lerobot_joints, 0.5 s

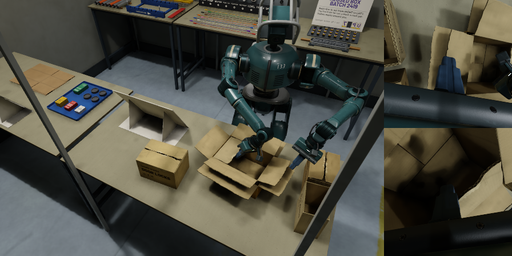R joints 97 -8 -121 53 -84 95 13, 542 -57 119, 5 -53 -85, 69 -60 41, 0. L joints 99 39 -96 69 -71 66 8, 631 193 239, 29 -39 -87, -38 -88 27, 0. Torso joints 331. Base. Camera 1441 54 1170, -67 -27 -69, -33 94 -4
{"right_j1.pos": 96.8, "right_j2.pos": -8.2, "right_j3.pos": -121.1, "right_j4.pos": 53.1, "right_j5.pos": -84.2, "right_j6.pos": 94.8, "right_j7.pos": 13.2, "right_grip.pos": 0, "left_j1.pos": 99.4, "left_j2.pos": 38.7, "left_j3.pos": -96.1, "left_j4.pos": 68.9, "left_j5.pos": -70.9, "left_j6.pos": 65.9, "left_j7.pos": 7.8, "left_grip.pos": 0, "t1.pos": 331.3, "forward.pos": 0.0, "left.pos": 0.0, "turn_left.pos": 0.0}

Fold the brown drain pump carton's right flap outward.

{"right_j1.pos": 106.9, "right_j2.pos": 2.0, "right_j3.pos": -118.5, "right_j4.pos": 68.3, "right_j5.pos": -80.8, "right_j6.pos": 95.4, "right_j7.pos": 15.3, "right_grip.pos": 0, "left_j1.pos": 99.4, "left_j2.pos": 38.8, "left_j3.pos": -96.1, "left_j4.pos": 69.1, "left_j5.pos": -71.0, "left_j6.pos": 65.4, "left_j7.pos": 10.4, "left_grip.pos": 0, "t1.pos": 333.2, "forward.pos": 0.0, "left.pos": -0.1, "turn_left.pos": 0.0}
